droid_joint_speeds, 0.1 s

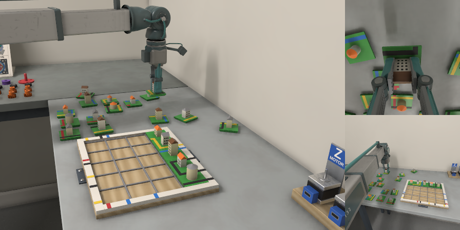R joints -11 91 181 181 0 -91 10, 855 164 70, 0 0 -100, 3 -100 0, 20. Torso joints 594. Base. Camera 522 -851 404, 34 86 -38, 93 -35 2

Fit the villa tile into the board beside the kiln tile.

[0.21, 0.04, -0.035, -0.035, 0.00, -0.04, -0.21, 1.00, 0.000, 0.000, 0.000, 0.00]
